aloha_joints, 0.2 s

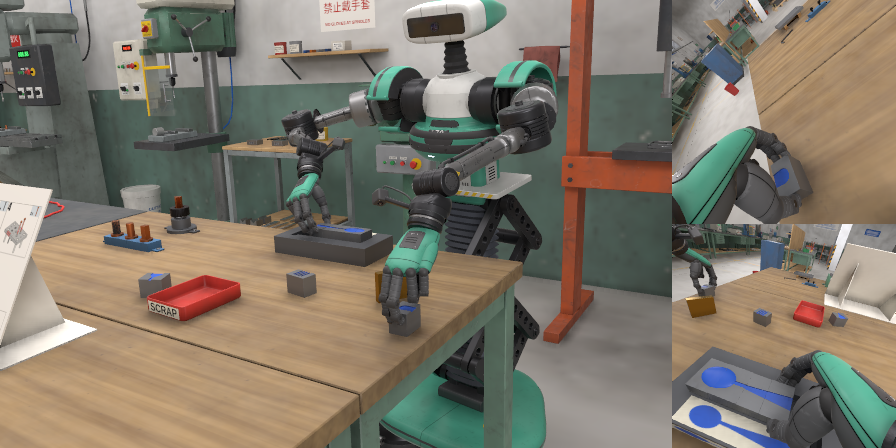R joints 70 59 -77 118 54 -45 66, 494 -82 62, -4 44 -90, 99 15 2, 43, tips 14 16 124, 24 75 125, 6 75 125, -10 43 55, -22 42 51. L joints 91 31 -100 34 86 -44 20, 733 369 36, -1 1 -100, -98 -20 1, 44, tips 15 -18 124, 24 -76 125, 6 -77 125, -10 -40 63, -21 -39 56. Torso joints 254. Base. Camera 1507 1010 444, -68 -69 -25, -70 71 -5
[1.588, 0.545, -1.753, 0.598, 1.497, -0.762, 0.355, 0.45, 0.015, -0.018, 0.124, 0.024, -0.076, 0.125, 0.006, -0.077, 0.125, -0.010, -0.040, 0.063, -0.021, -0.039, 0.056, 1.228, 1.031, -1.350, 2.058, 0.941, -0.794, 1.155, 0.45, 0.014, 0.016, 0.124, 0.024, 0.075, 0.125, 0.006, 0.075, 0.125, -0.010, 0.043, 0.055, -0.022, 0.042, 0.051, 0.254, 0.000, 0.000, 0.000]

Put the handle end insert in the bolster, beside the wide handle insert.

[1.589, 0.545, -1.753, 0.598, 1.497, -0.762, 0.355, 0.30, 0.020, -0.062, 0.108, 0.022, -0.051, 0.119, 0.006, -0.055, 0.117, -0.010, -0.040, 0.060, -0.020, -0.040, 0.054, 1.225, 1.030, -1.351, 2.059, 0.937, -0.791, 1.156, 0.30, 0.019, 0.061, 0.108, 0.021, 0.052, 0.119, 0.006, 0.055, 0.118, -0.010, 0.043, 0.056, -0.021, 0.041, 0.052, 0.254, 0.000, 0.000, 0.000]
